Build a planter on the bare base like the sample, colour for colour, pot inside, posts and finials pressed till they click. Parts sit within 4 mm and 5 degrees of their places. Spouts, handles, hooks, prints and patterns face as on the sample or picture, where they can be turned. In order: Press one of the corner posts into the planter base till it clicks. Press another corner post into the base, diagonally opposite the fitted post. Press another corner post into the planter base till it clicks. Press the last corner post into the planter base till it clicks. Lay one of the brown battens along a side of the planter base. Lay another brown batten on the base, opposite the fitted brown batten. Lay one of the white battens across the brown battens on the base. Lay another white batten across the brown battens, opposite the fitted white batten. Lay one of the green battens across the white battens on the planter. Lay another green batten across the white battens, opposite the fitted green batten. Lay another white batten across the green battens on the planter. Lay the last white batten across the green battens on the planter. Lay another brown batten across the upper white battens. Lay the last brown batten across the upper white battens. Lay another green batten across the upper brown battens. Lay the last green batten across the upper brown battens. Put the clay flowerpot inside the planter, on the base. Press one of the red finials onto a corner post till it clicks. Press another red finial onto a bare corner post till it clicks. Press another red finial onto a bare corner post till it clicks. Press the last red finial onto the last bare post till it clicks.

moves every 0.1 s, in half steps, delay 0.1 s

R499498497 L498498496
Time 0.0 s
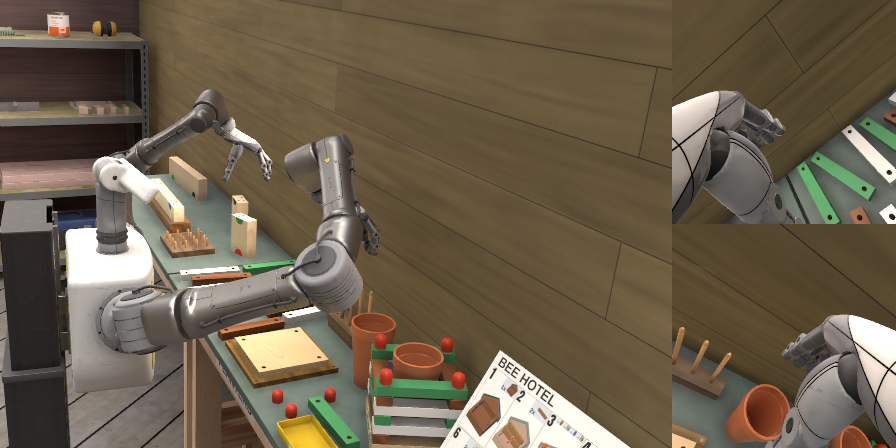C519 R517647639500600500594500535104t509490633i525612635m507613635r489613631e508627549 L446645767500600500406500465104t509510633i525388635m507387635r489387631e353649766

hold
R498500496
hold
Re503498499 Le501500503
Re504494500 Le502500504
Re506492499 Le502500504
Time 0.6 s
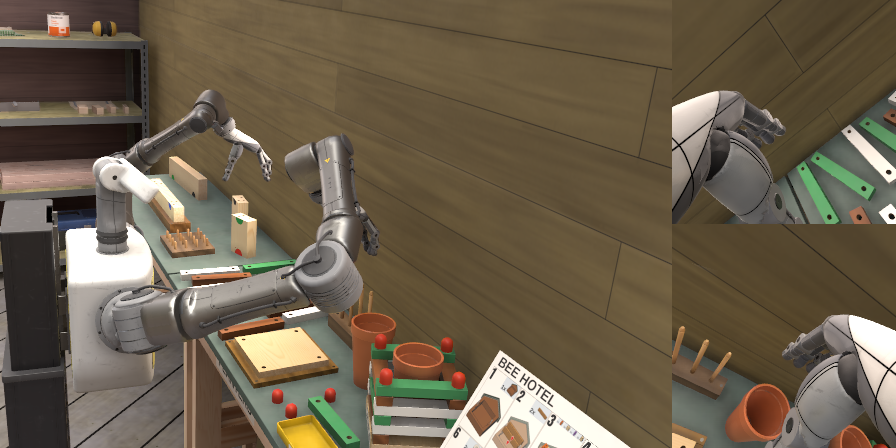C519 R517647638500600500594500535104t509490633i525612635m507613635r489613631e508626549 L446645767500600500406500465104t509510633i525388635m507387635r489387631e353649766

Re504494498 L499500497e501500503
R499500497e504492498 Le501500503
Re506490499 Le501498503
Re506488499 Le501498506
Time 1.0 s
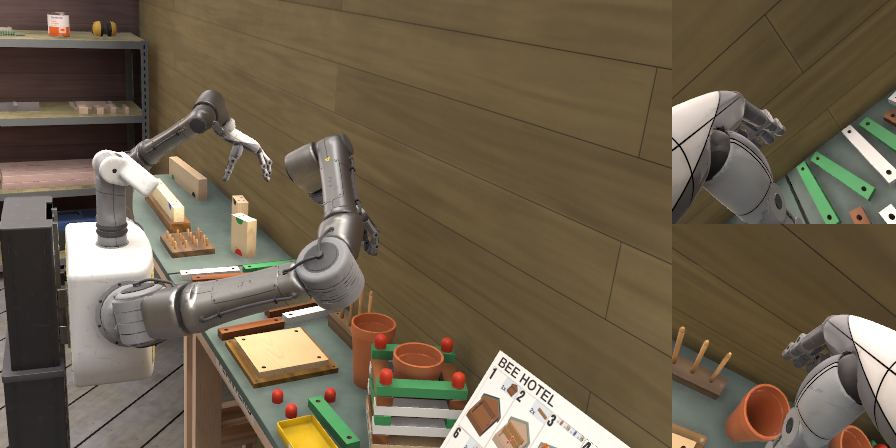C519 R517647639500600500594500535104t509490633i525612635m507613635r489613631e508624548 L446645767500600500406500465104t509510633i525388635m507387635r489387631e353649767

Re507488497 Le501500506
Re507488497 Le501498503
Re507486497 Le499498502
Re507484497 Le499496502
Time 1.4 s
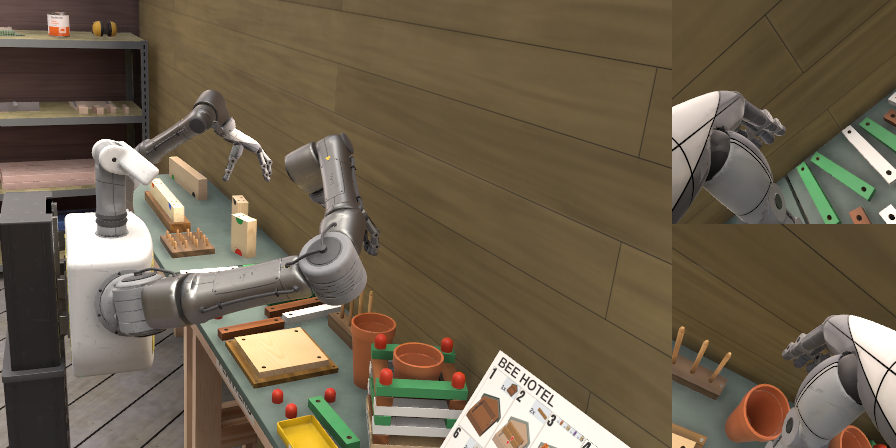C519 R517647639500600500594500535104t509490633i525612635m507613635r489613631e510621548 L446645767500600500406500465104t509510633i525388635m507387635r489387631e353650768

Re507482497 Le499496502
Re507482497 Le497496501
Re507482497 Le497494501
Re507482497 L498500496e496494500
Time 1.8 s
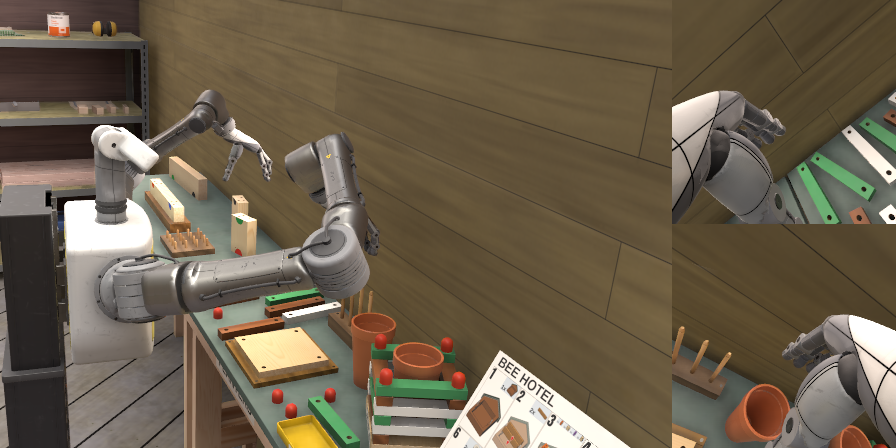C519 R517647639500600500594500535104t509490633i525612635m507613635r489613631e511617547 L446645767500600500406500465104t509510633i525388635m507387635r489387631e353649768

Re507480497 Le494492499
Re507480497 Le495492497
Re506480499 Le495490497
Re506480499 L499498497e495490497
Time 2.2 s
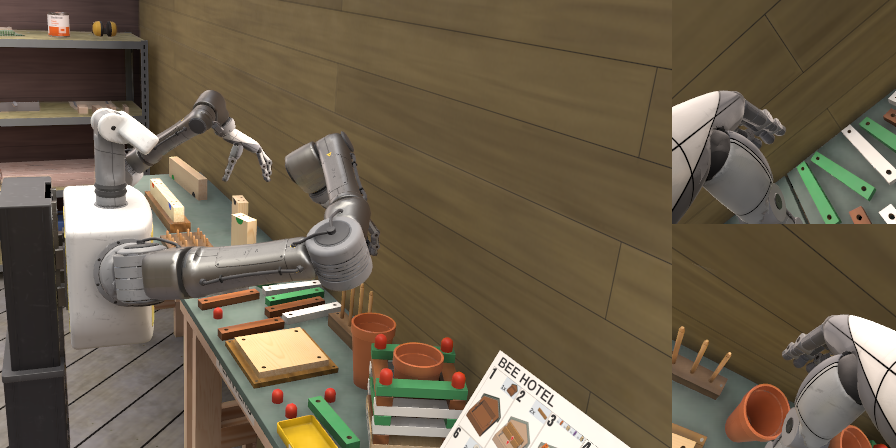C519 R517647639500600500594500535104t509490633i525612635m507613635r489613631e512613546 L446645767500600500406500465104t509510633i525388635m507387635r489387631e352648768

Re506480499 Le493488496
Re506480499 Le493486493
Re506480499 Le493488493
Re506478499 Le493486493
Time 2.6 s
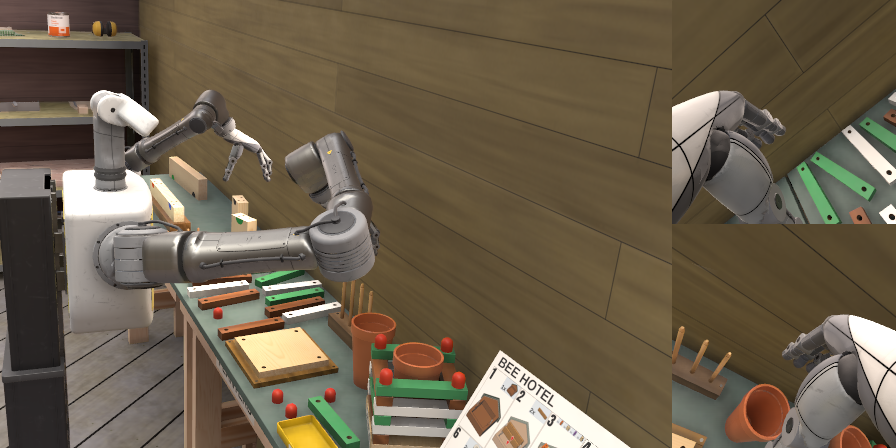C519 R517647639500600500594500535104t509490633i525612635m507613635r489613631e513608545 L446645767500600500406500465104t509510633i525388635m507387635r489387631e350646766

Re504478500 Le491486492
Re504480500 Le491486492
Re504482500 Le492486490
Re504482500 Le492484490
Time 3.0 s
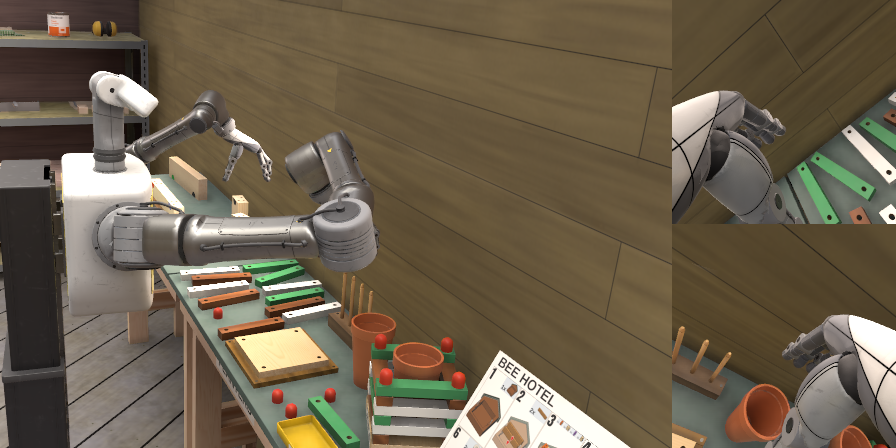C519 R517647639500600500594500535104t509490633i525612635m507613635r489613631e513604545 L446645767500600500406500465104t509510633i525388635m507387635r489387631e348643764

Re503480499 Le492482490
Re503482499 Le492484490
Re502482501 Le492484490
Re502482501 Le495484490
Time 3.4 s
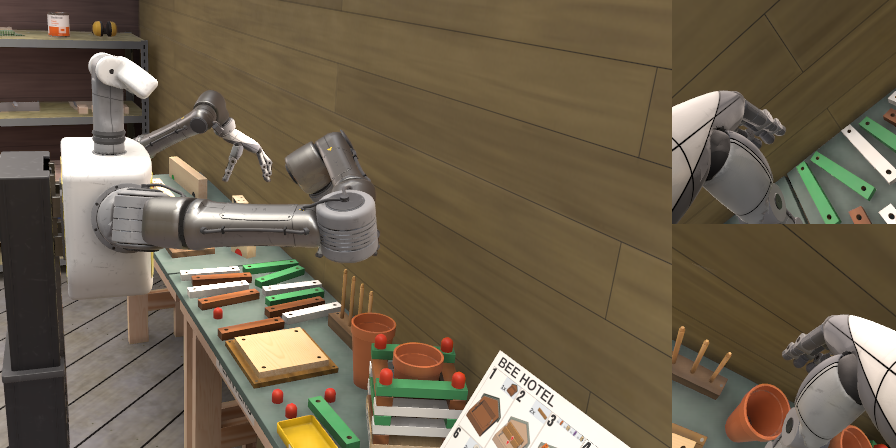C519 R517647639500600500594500535104t509490633i525612635m507613635r489613631e514599545 L446645767500600500406500465104t509510633i525388635m507387635r489387631e346640762

Re502482501 Le493484489
Re502482501 Le493482489
Re502484501 Le493482489
Re502484501 Le493482489
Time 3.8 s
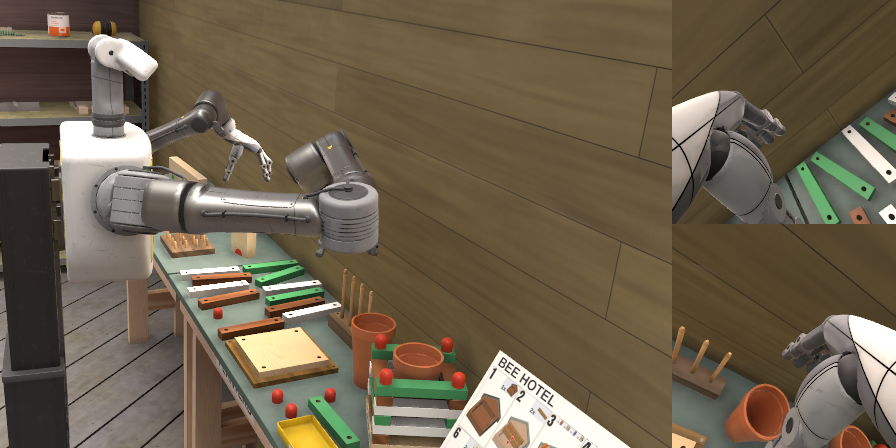C519 R517647639500600500594500535104t509490633i525612635m507613635r489613631e514595545 L446646767500600500406500465104t509510633i525388635m507387635r489387631e344637760

Re502484501 Le496482488
Re502484501 L498496496e494482487
Re501482503 Le494482487
Re499484502 Le496482488
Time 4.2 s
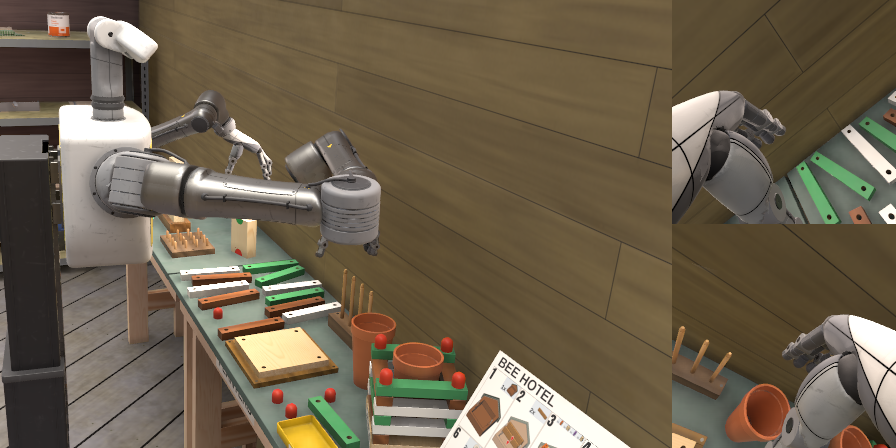C519 R517647639500600500594500535104t509490633i525612635m507613635r489613631e514592545 L446645767500600500406500465104t509510633i525388635m507387635r489387631e342633757

Re499486502 Le497484489
Re499490502 Le498486492
Re499490502 Le500488493
Re499492502 L498496499e501490494
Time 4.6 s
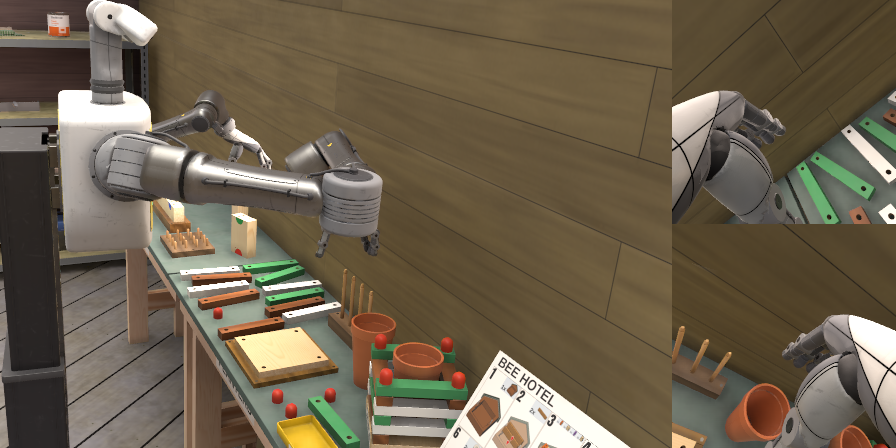C519 R517648639500600500594500535104t509490633i525612635m507613635r489613631e514589545 L446645767500600500406500465104t509510633i525388635m507387635r489387631e341630754

Re499492502 Le501490494
hold
R498496496e499494502 Le502492497
Re500494500
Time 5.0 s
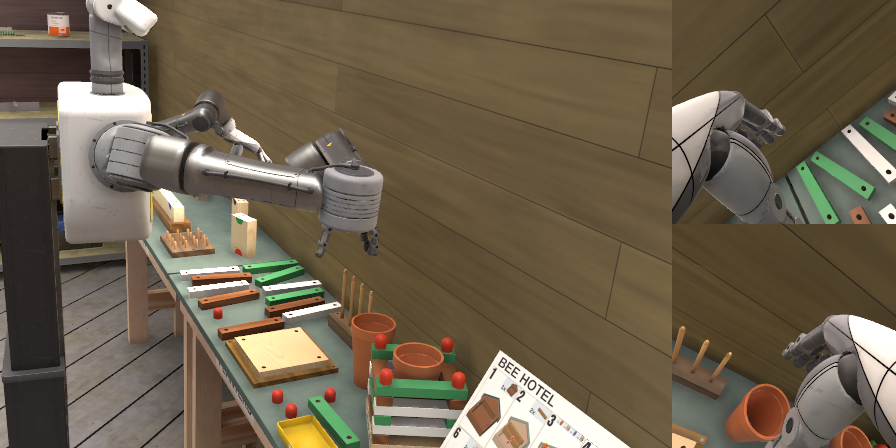C519 R517648639500600500594500535104t509490633i525612635m507613635r489613631e514588545 L446645767500600500406500465104t509510633i525388635m507387635r489387631e340629753

hold
hold
hold
hold
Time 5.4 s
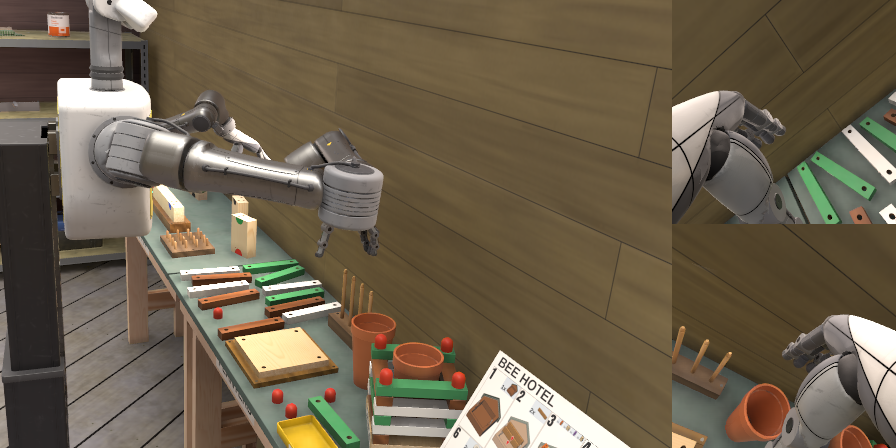C519 R517647639500600500594500535104t509490633i525612635m507613635r489613631e514587545 L446645767500600500406500465104t509510633i525388635m507387635r489387631e340628753

E499503
E496520
E492545
E488567
E487569
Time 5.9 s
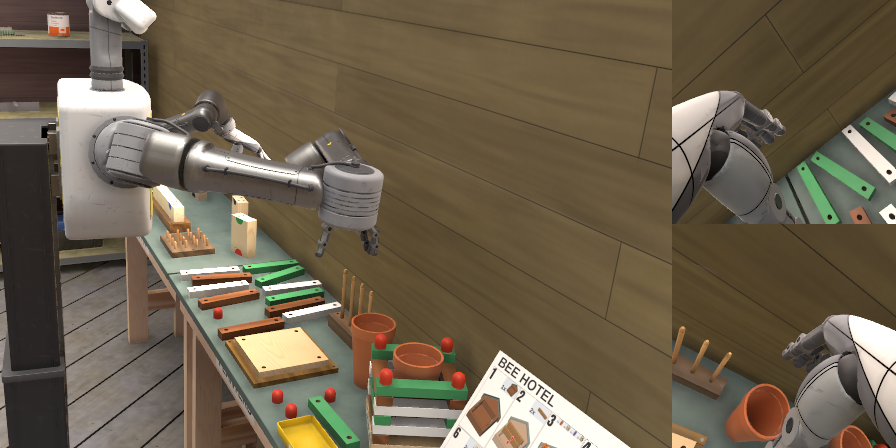C519 R517647639500600500594500535104t509490633i525612635m507613635r489613631e514587545 L446645767500600500406500465104t509510633i525388635m507387635r489387631e340628753

E491550
hold
hold
hold
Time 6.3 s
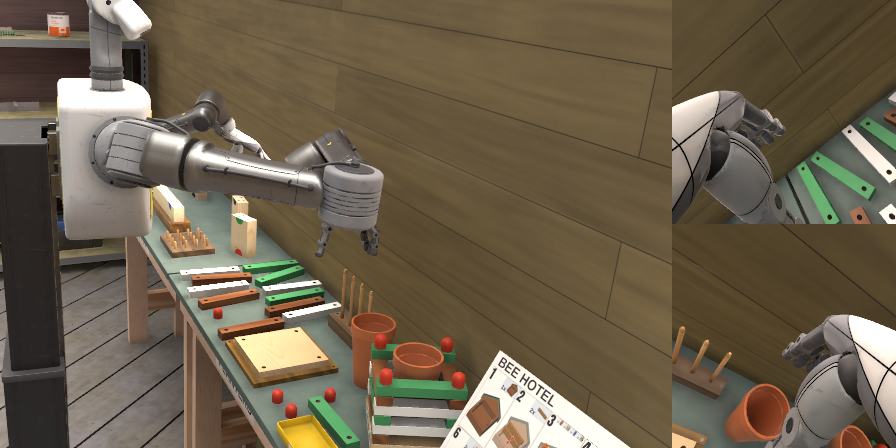C519 R517647639500600500594500535104t509490633i525612635m507613635r489613631e514587545 L446645767500600500406500465104t509510633i525388635m507387635r489387631e340628753

hold
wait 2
R508512511500492500500t500501500i500499500m500498500r500498500
R519526524500486500500t501505501i500495501m500495500r500495500
R524534531500482500500t501508501i500492501m500492500r500492500
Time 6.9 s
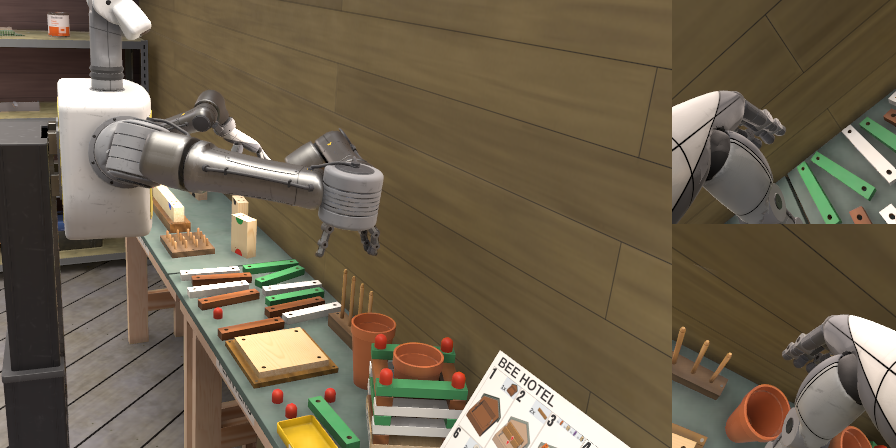C519 R518649640500600500593500538104t509491633i525611635m507612635r489612631e514588546 L446645767500600500406500465104t509510633i525388635m507387635r489387631e340628753

R526534532503480499500t502510500i500490500m500490500r500490500
R526534532503478499500t502510500i500490500m500489500r500489500
R524534531501480498500t502509500i500491499m500489500r500489500
R524534531501480498500t502509500i500491500m500489500r500489500
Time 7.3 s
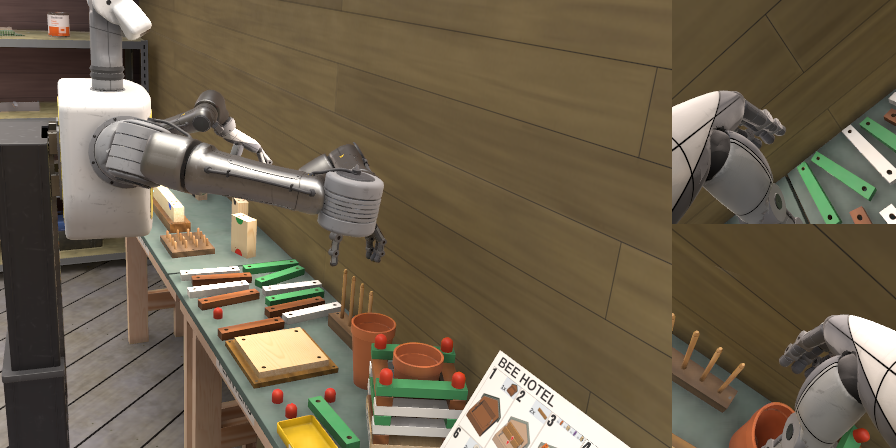C519 R524656647500600500586500551080t511503634i525599636m506599635r489599631e515592549 L446645767500600500406500465104t509510633i525388635m507387635r489387631e340628753

R525534534503480499500t502510500i500490500m500489500r500490500
R525536534502480501500t502511500i500489500m500489500r500489500
R526536532502480501500t502510500i500489500m500489500r500489500
R526534532503480499500t502510500i500489500m500489500r500489500
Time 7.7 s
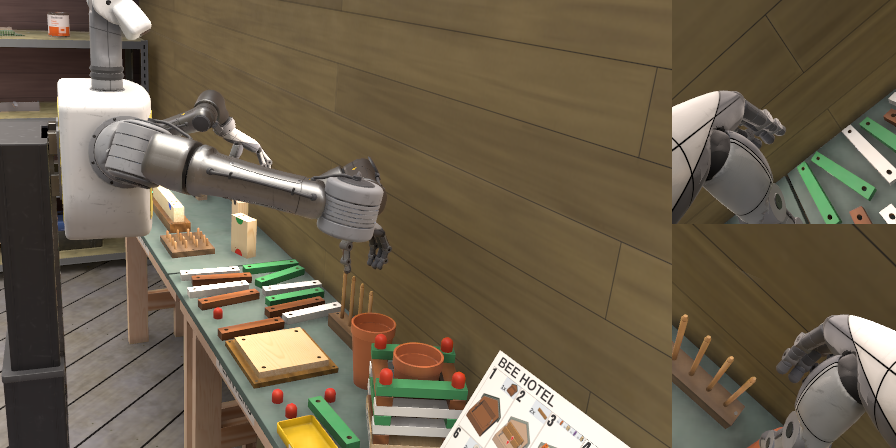C519 R529664655500600499578501562054t513515634i525586636m506585635r489586631e515596553 L446645767500600500406500465104t509510633i525388635m507387635r489387631e340628753

R526534532501480498500t501509500i500489500m500489500r500489500
R525534534501480498500t501509500m500495500r500495500
R523534533503480499500t501509500i500494500m500495500r500495500
R517534523503484499500t500502499i500497499r500496500
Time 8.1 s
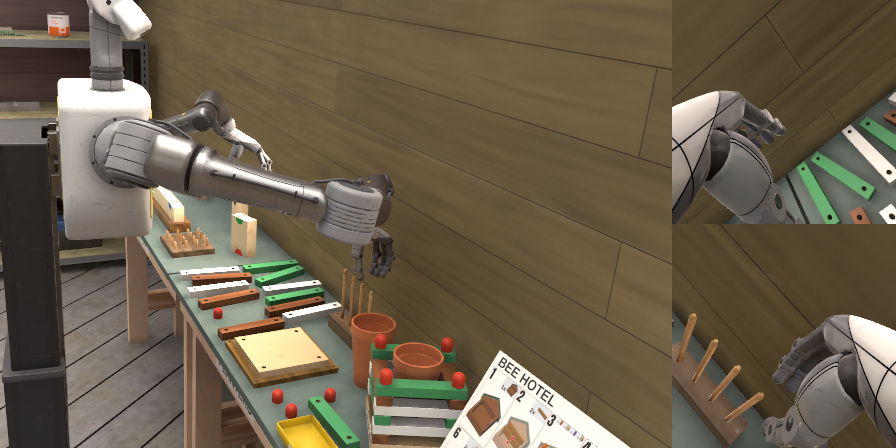C519 R535671662500600499569500573031t515526634i525573636m506574635r489574631e514600559 L446645767500600500406500465104t509510633i525388635m507387635r489387631e340628753

R511532513503490499500t501515496i499489497m500493498
R504520505t500500501i500499500m500498500
Rt500502500i500499500m500499500
R499498497500500500500t500512497i499494499m500496499
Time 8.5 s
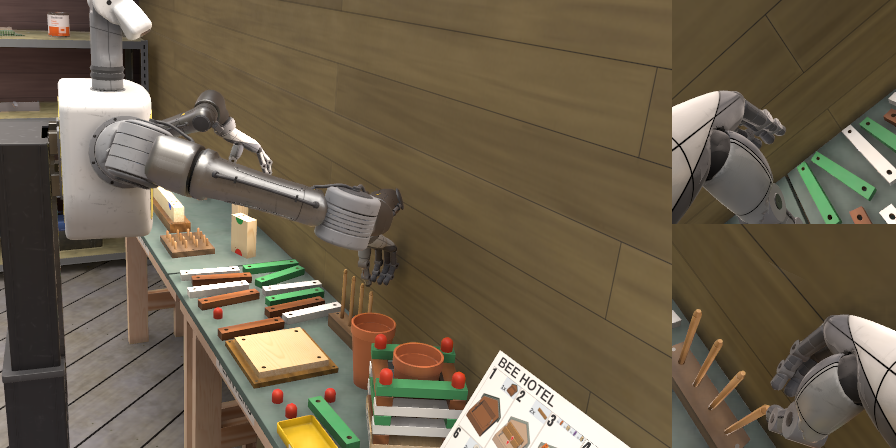C519 R537677665500600500564500577018t516534633i524567634m506569635r489571631e514603561 L446645767500600500406500465104t509510633i525388635m507387635r489387631e340628753

Rt499500500i500501500m500500501
R499498497t499496501i501503501
Rm500503501
hold
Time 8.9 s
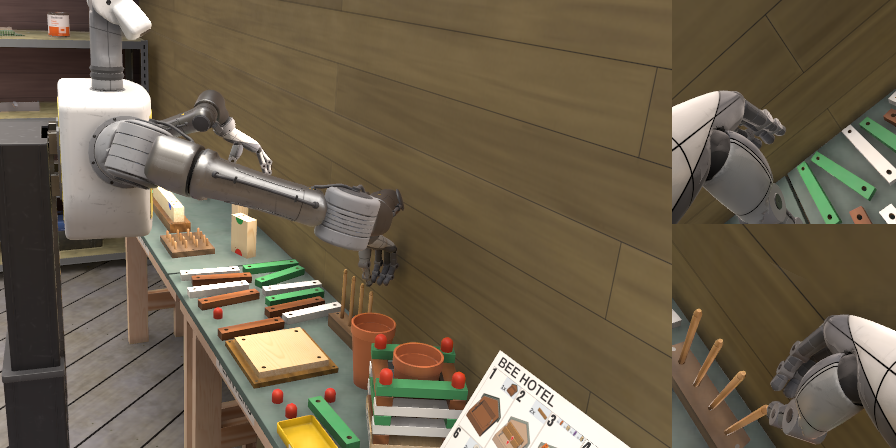C519 R537677665500600500564500577019t516534633i525569635m506569636r489571631e514603561 L446645767500600500406500465104t509510633i525388635m507387635r489387631e340628753

R498498495i500501500
R497496494
hold
hold
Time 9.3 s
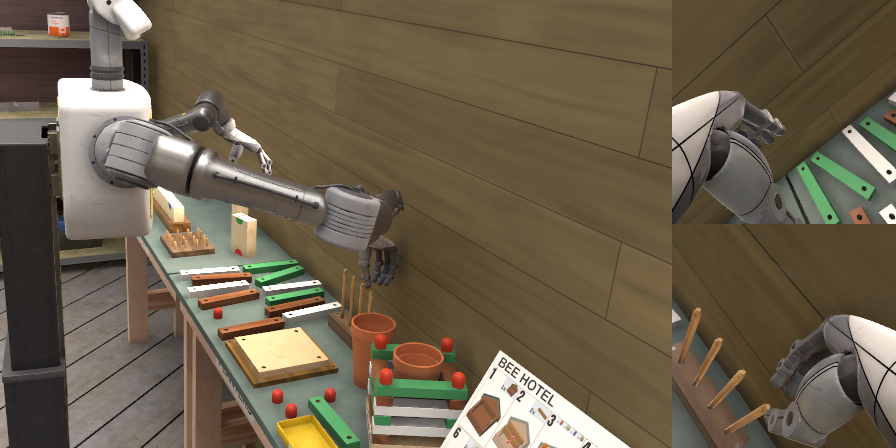C519 R537677665500600500564500577022t515532634i525570635m506570635r489571631e514602561 L446645767500600500406500465104t509510633i525388635m507387635r489387631e340628753

hold
R498524499
R496550498
R497574496
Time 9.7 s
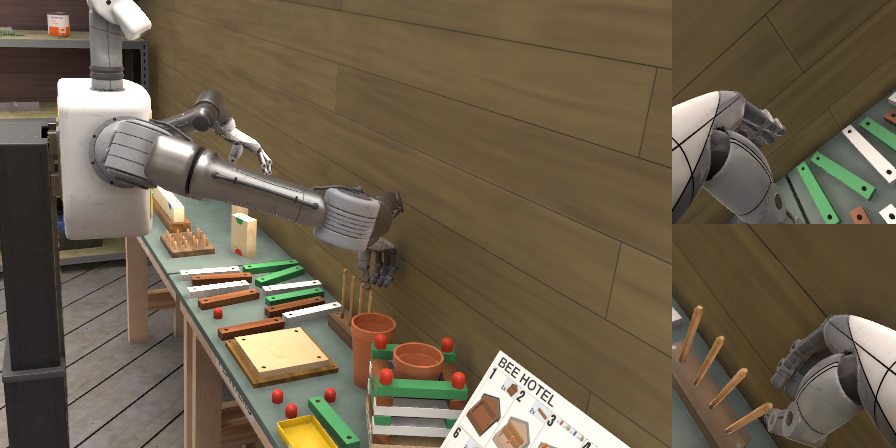C519 R537682665500600500564500577022t515532634i525570635m506570635r489570631e513605562 L446645767500600500406500465104t509510633i525388635m507387635r489387631e340628753

R498580499
R496588498
R496584498
R497570496
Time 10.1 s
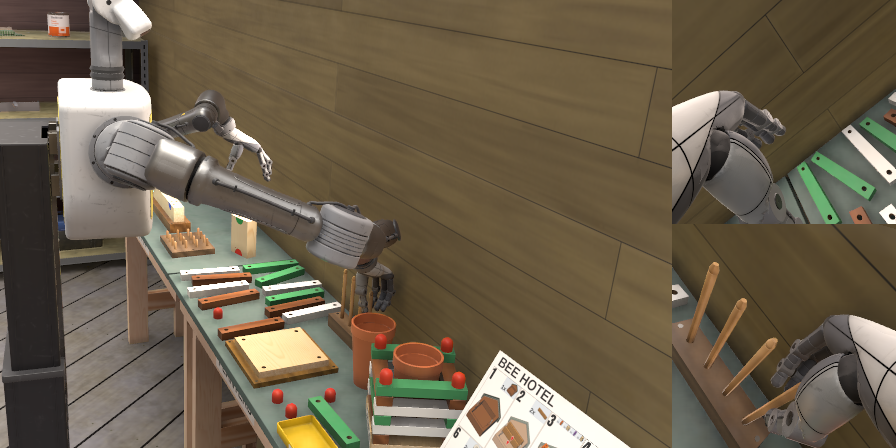C519 R537699665500600500564500577022t515532634i525570635m506570635r489570631e510615565 L446645767500600500406500465104t509510633i525388635m507387635r489387631e340628753

R496552498
R499526497
hold
R499498497
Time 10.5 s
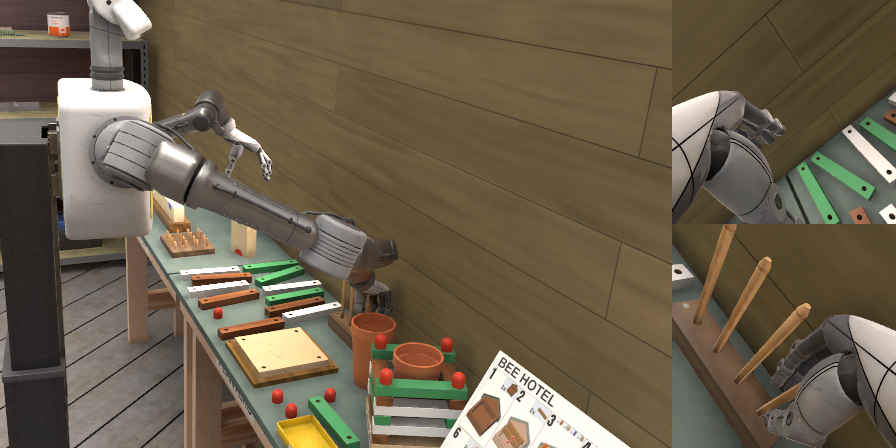C519 R536706665500600500564500577022t515532634i525570635m506570635r489570631e509619567 L446645767500600500406500465104t509510633i525388635m507387635r489387631e340628753

Rt500501500i500499500m500498500r500498500
Rt501504500i500496500m500495500r500495500
Rm500495500r500495500
Ri500496500m500495499r500495500
Rt500503500i500496500m500495499r500495500
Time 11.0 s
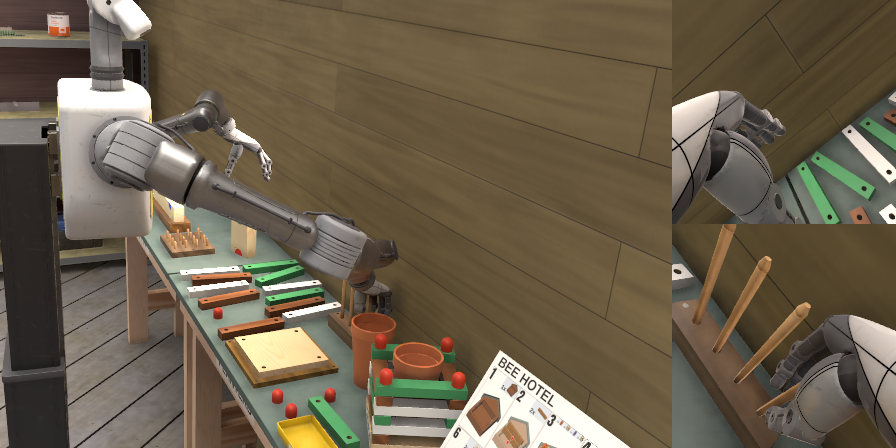C519 R536706665500600500564500577015t516535634i525567635m506565635r489566631e509619567 L446645767500600500406500465104t509510633i525388635m507387635r489387631e340628753

Ri500496500m500495500r500495500
Rt500503500i500495500r500495500
Rt500503500i500495500m500496500r500495500
Rt500503500i500495500m500495500r500495500
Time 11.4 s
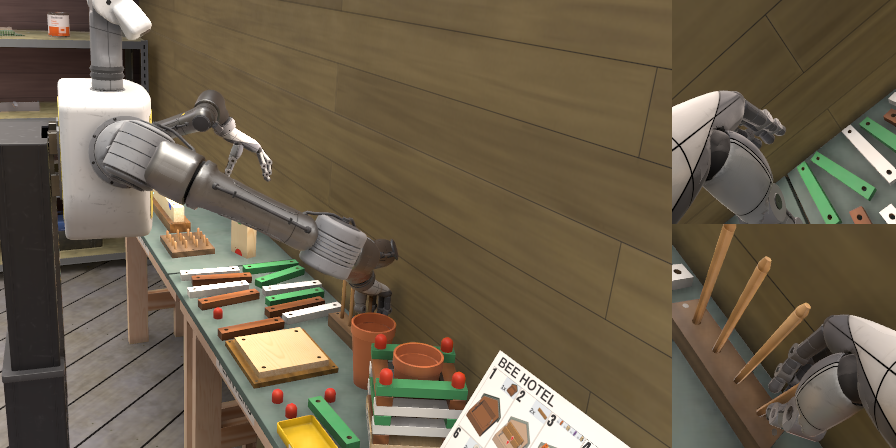C519 R536706665500600500564500577007t516538634i525561635m506560635r489560632e509619567 L446645767500600500406500465104t509510633i525388635m507387635r489387631e340628753

Rt501503500i500495500m500495500
Rt500501500i500499500m500500499r500497500
Rt500506499i499499499m500499499r500498500
Rt501510497i499497498m500498498
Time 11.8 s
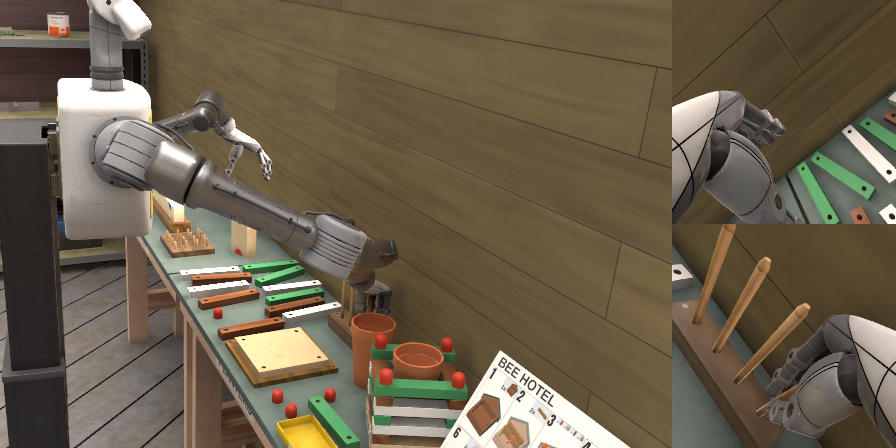C519 R536706665500600500564500577003t517538634i525557635m507559636r489555632e509619567 L446645767500600500406500465104t509510633i525388635m507387635r489387631e340628753

Rt501509497
Rt500507498i499496499m500495498r500498500
Rt500506498
Rt500506498
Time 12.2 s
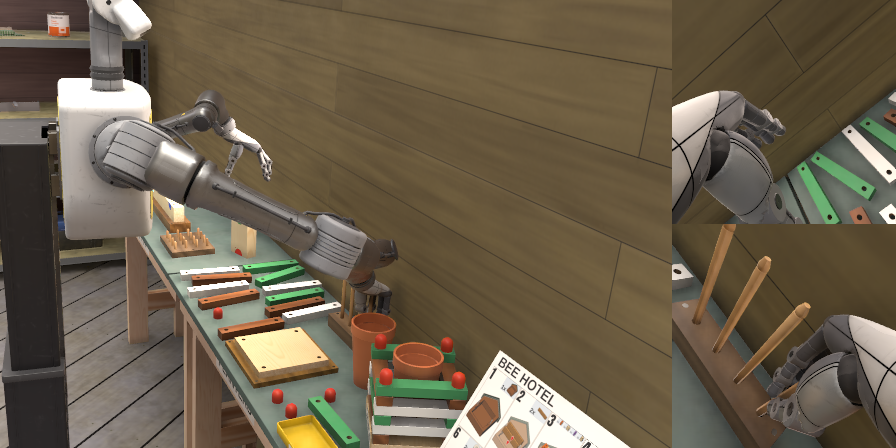C519 R536706665500600500564500577001t517541634i524557635m507559636r489553632e509619567 L446645767500600500406500465104t509510633i525388635m507387635r489387631e340628753

Rt500506498
hold
R499494497
R499476497t500507498
R499454497t500507498
R496440498t500507498i500498499
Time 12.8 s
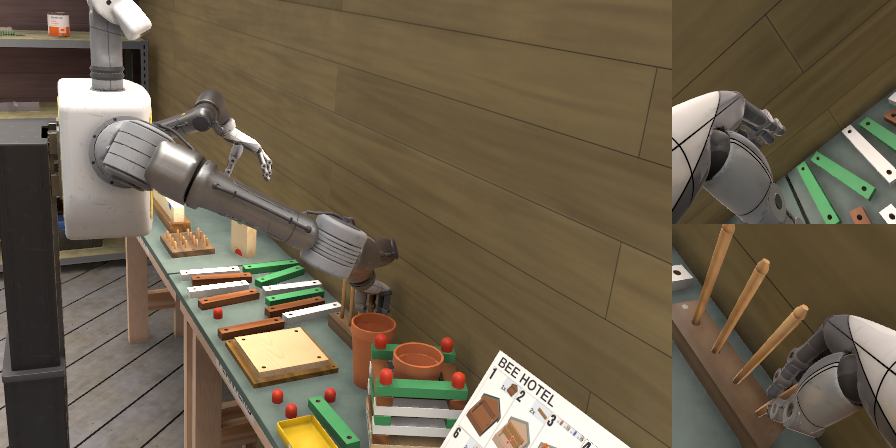C519 R537703665500600500564500577001t517540634i524556635m507558636r489552632e510616566 L446645767500600500406500465104t509510633i525388635m507387635r489387631e340628753

R494436494500498500500t500507498
R481434485500494500500t500507498e509470475
R462440473500490500500t500507498
R440458456500486500500t500508498i499497499m499495498
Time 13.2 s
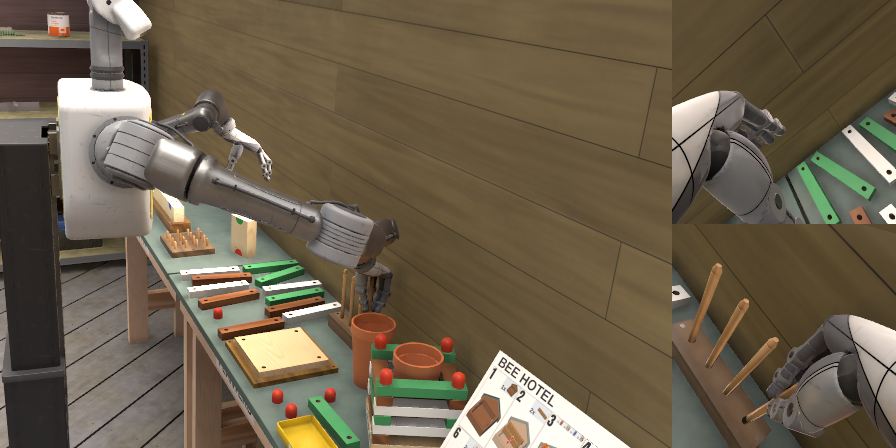C519 R534691663500600500562500579001t517540634i525556635m507559636r489552632e512610560 L446645768500600500406500465104t509510633i525388635m507387635r489387631e340627753

R421478444500482500500t500510497i499496499
R410490435499478502500t500510497m499494498
R409498437499478502500t500510496m500493497r500499500
R418512442499480502500t500510497i499496498
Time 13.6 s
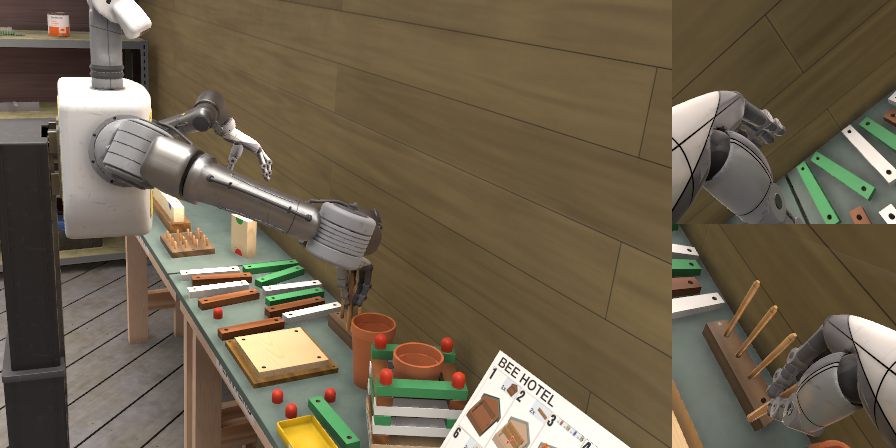C519 R519686653501600501551499586000t517541634i524556635m506558636r489552632e511607546 L446645767500600500406500465104t509510633i525388635m507387635r489387631e340628752

R429528450499482502500t500510497
R454540468499488502500t500510497
R479542484499494502500t499507498i500498500m500494497
R493528496t499506498
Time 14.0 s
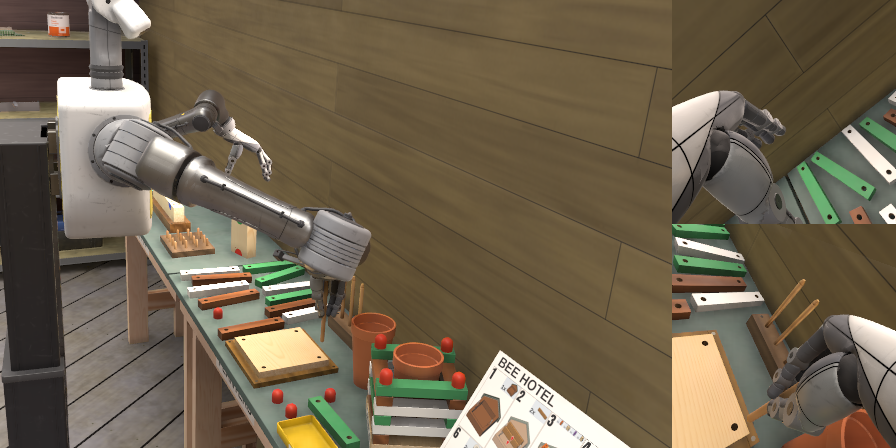C519 R507692645501600500542499591000t517541634i524556635m506558636r489551632e508611541 L446645767500600500406500465104t509510633i525388635m507387635r489387631e340628753

R499510497t499507498
Rt499507498
R497498496t499507498i500499499
Rt499507497
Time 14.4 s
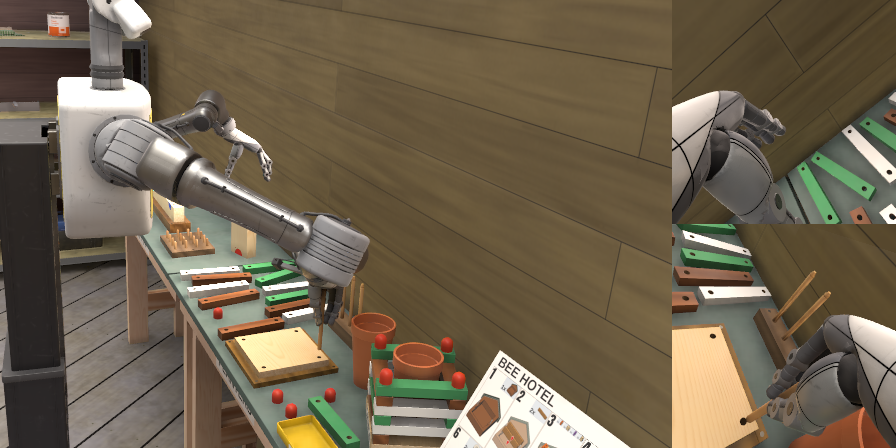C519 R507695644500600500541500591000t517541634i525555635m507558636r489551632e508611541 L446645768500600500406500465104t509510633i525388635m507387635r489387631e340628753

Rt499507497
R499502497t499507498
R499506497503500499500t499507498
R499510497t499507498
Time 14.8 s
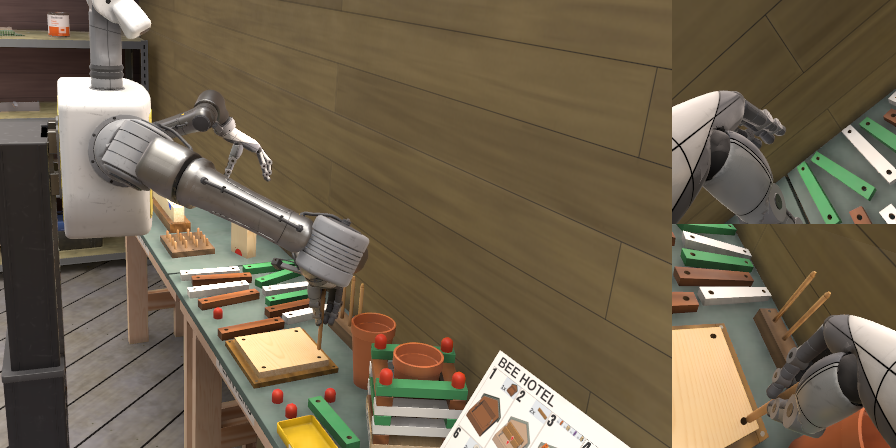C519 R506695644500600500542500591000t517540634i525555635m507558636r489551632e508612541 L446645767500600500406500465104t509510633i525388635m507387635r489387631e340628753

R499510497503500499500t499507498
R497510496504500497500t499507498
R497510496t499507498
R499512497503500499500t499507498
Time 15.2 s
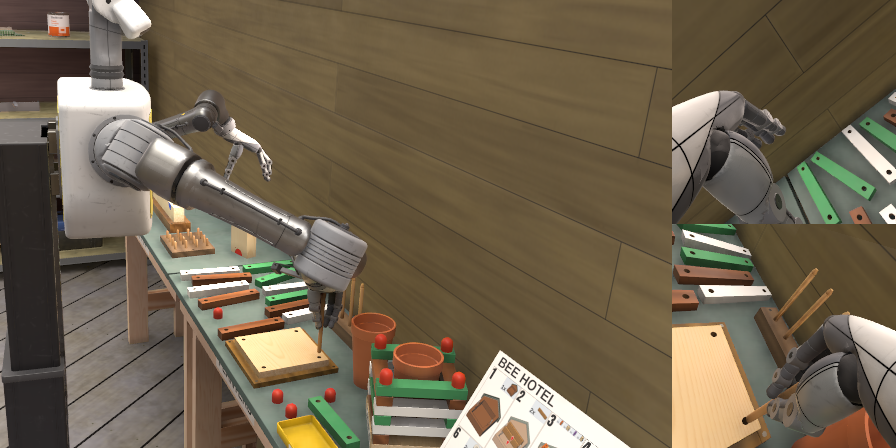C519 R506697644501600502542497591000t517541634i525556635m507558636r489551632e507614540 L446645767500600500406500465104t509510633i525388635m507387635r489387631e340628753

R499512497t499507498
R498512499t499507498
R498510499t499507498
R499510497t499507498
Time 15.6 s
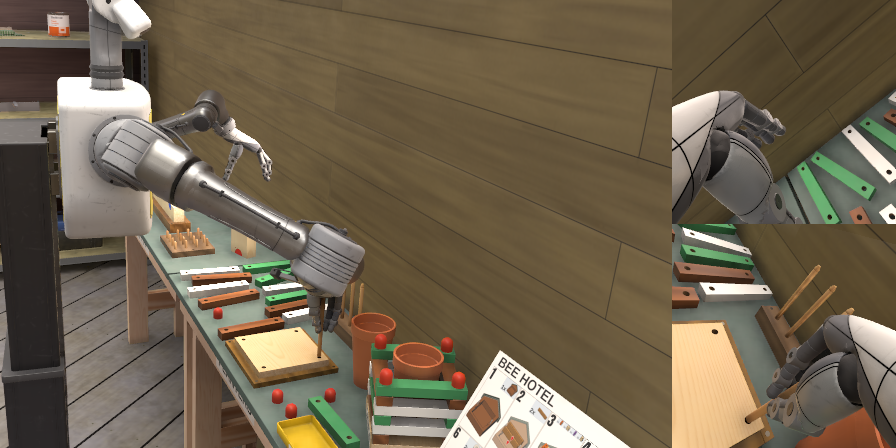C519 R506700644501600503541497591000t517541634i525556635m507558636r489551632e506616540 L446645767500600500406500465104t509510633i525388635m507387635r489387631e340628753

R497510496t499507498
R497508496t499507498
R499504497t499507498
Rt499507498
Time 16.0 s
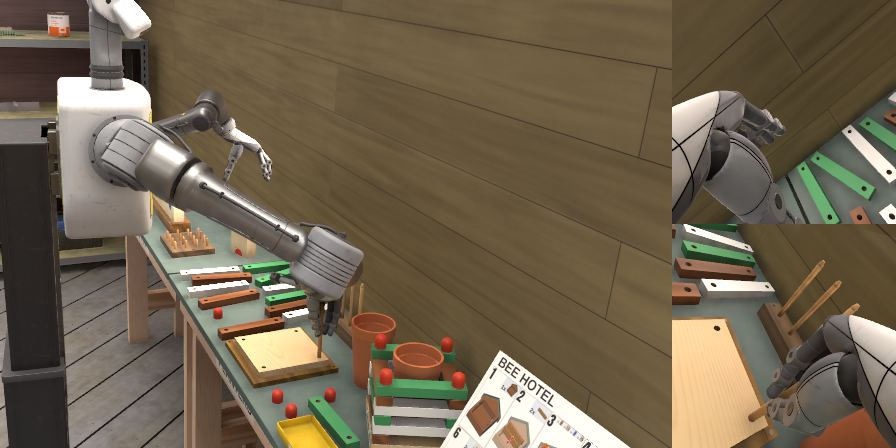C519 R506702644501600503541497591000t517541634i525556635m507558636r489551632e506617541 L446645767500600500406500465104t509510633i525388635m507387635r489387631e340628753

Rt499507498
Rt499507498
R498504499t499507498
R498520499t499508498
R499534497t499508498
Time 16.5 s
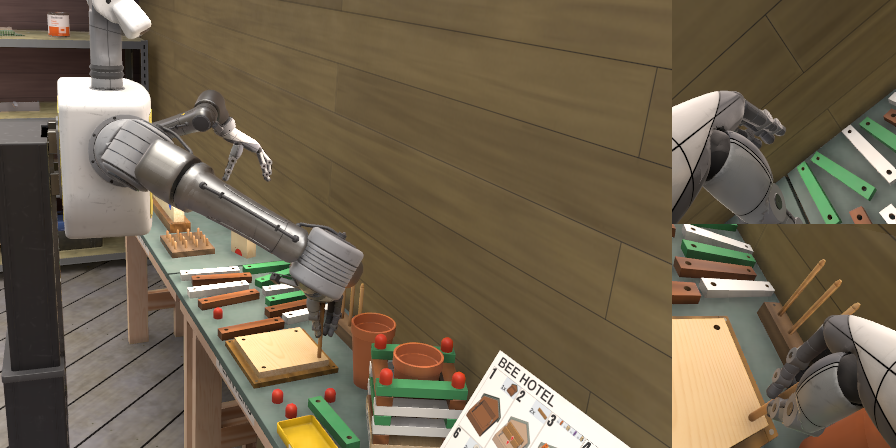C519 R506703645501600503541497591000t517541634i525556635m507558636r489551632e506618541 L446645767500600500406500465104t509510633i525388635m507387635r489387631e340628753

R497540496t499508498m499493497
R497536496t499507497
R497528496t499509497
R498522495t501511496i499497499m500497499
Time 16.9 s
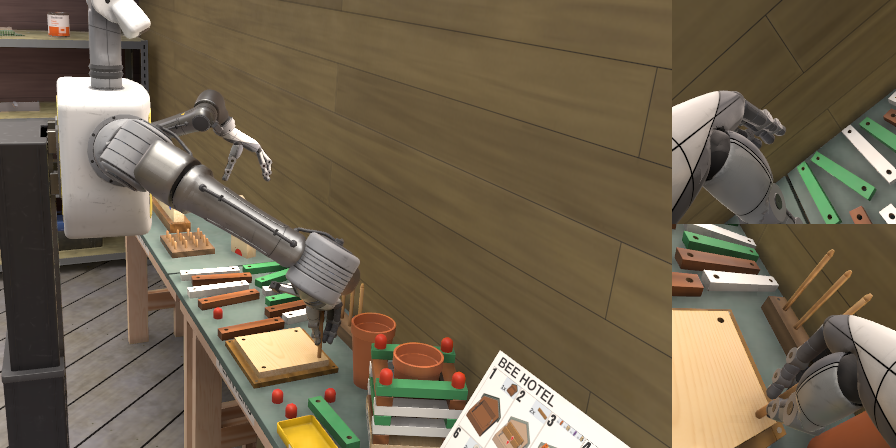C519 R507708645502600504541496591000t517540634i525555634m506556635r489551632e505620542 L445645767500600500406500465104t509510633i525388635m507387635r489387631e340627752

R498506495t501512496i499496499
R498492495t501508498i499498499m500498499
R498492495t500501500i500499500m500499500
Rt500499500i500501500m500499499
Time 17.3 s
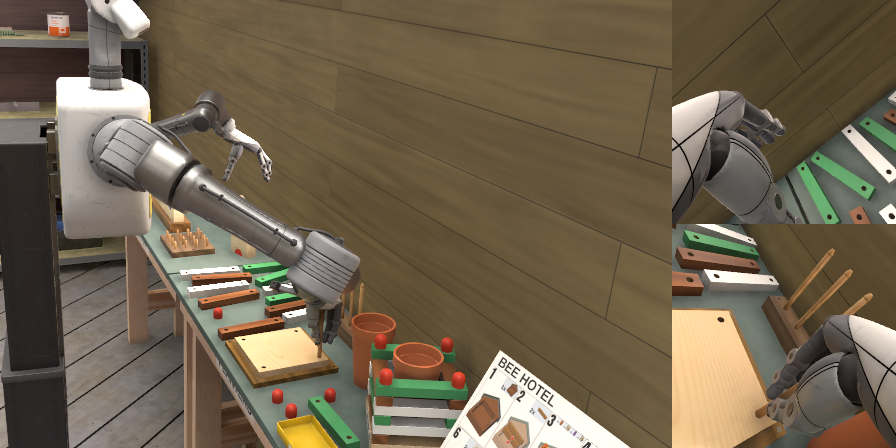C519 R507707645501600503541497591000t517540634i525555634m506557635r489551632e505620542 L446646768500600500406500465104t509510633i525388635m507387635r489387631e340628753

Rt500499500m500500499r500501500
Rt500499500i500502500m500500499r500502500
Rt500498500m500500499
Rt499496500i500504500m500503500r500504500
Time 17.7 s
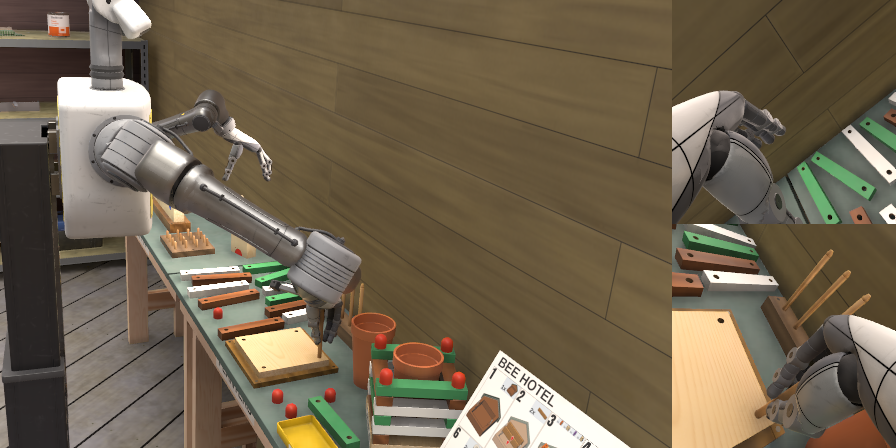C519 R506707644501600503541497591003t517538634i525557635m506559635r489553632e505619541 L446645767500600500406500465104t509510633i525388635m507387635r489387631e340628753

Rt499493500i501511500m500510500r500509500
Rt499493500i500514500m500513500r500510499
Rt499496500i500510501m500509500r500514500
Rm500503500
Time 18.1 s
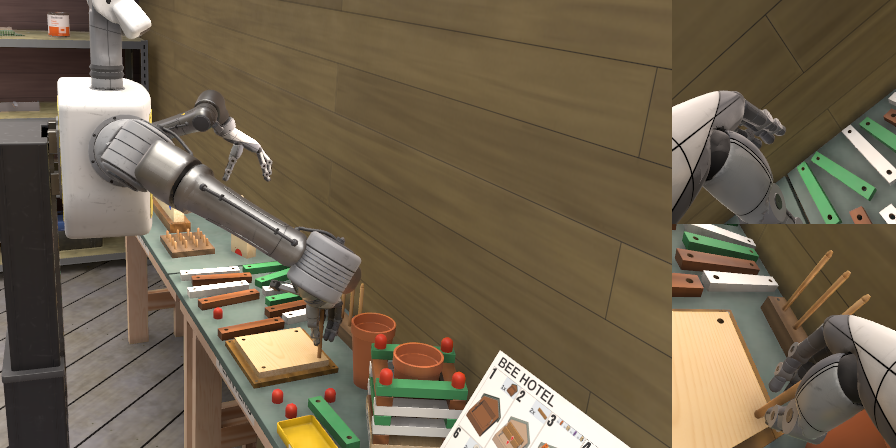C519 R506707644501600503541497591022t515531634i525568635m506570635r489562631e505619541 L446645767500600500406500465104t509510633i525388635m507387635r489387631e340628753

hold
Ri500499500
Rr500501500
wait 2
R499470497
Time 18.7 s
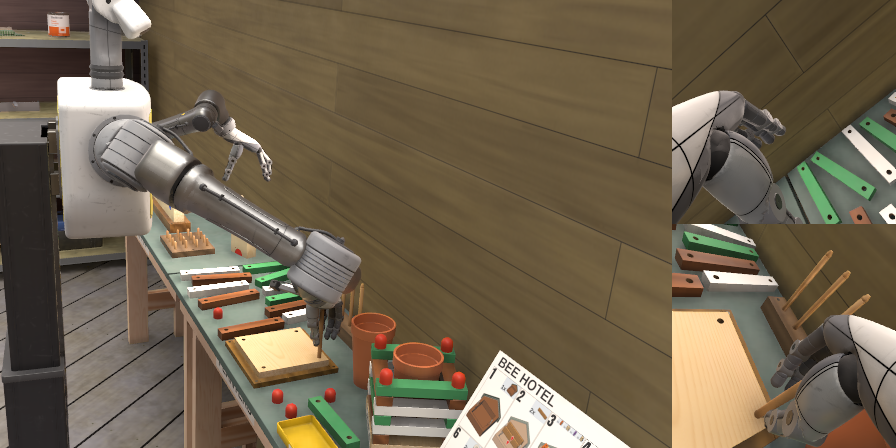C519 R507707644501600503541497591024t515531634i525570636m506571635r489571631e505619541 L446645767500600500406500465104t509510633i525388635m507387635r489387631e340628753

R499440497
R498410499
R498396499
R501386503500502500500
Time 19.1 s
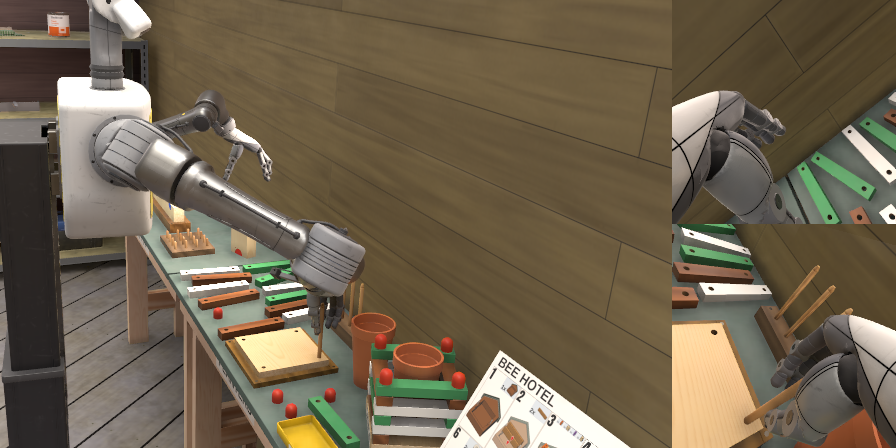C519 R506694644502600503541496591023t515531634i525570636m506571635r489571631e508610539 L446645767500600500406500465104t509510633i525388635m507387635r489387631e340628753

R509392512500504500500
R532418538499510502500
R553450565499516502500
R566480584497520501500
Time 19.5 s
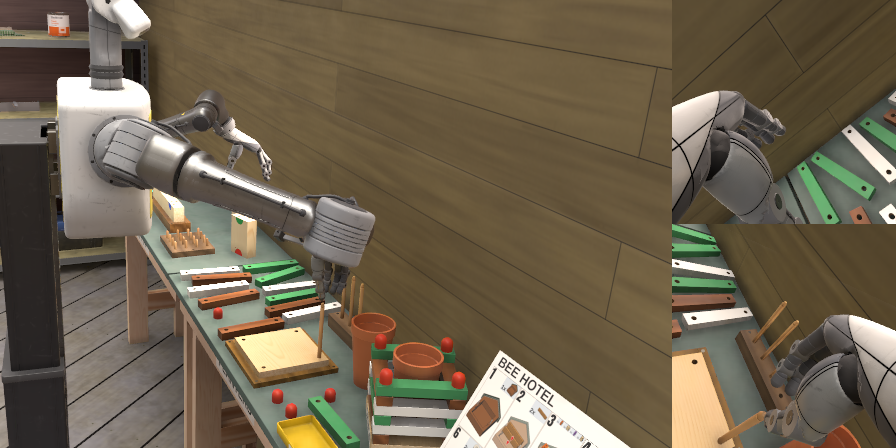C519 R511675650501600503546497589023t515531634i525570636m506571635r489571631e512600545 L446645767500600500406500465104t509510633i525388635m507387635r489387631e340628753

R571496588497520501500
R569502587497520501500
R565504581500520500500e501518591
R551510562500518500500e496522575
